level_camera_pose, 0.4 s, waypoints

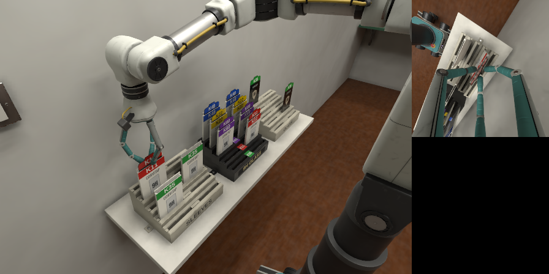R -161 474 523, 1 100 0, -77 1 64, 21, tips 0 -17 200, 15 9 199, -14 8 199. Base. Camera 698, 0 60 80, 100 0 0
R460619381501600500423501564021t500500500i500500500m500500500 B500500500

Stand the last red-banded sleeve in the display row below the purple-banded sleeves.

R460624381500600500423501564012t500505500i496498500m504498500
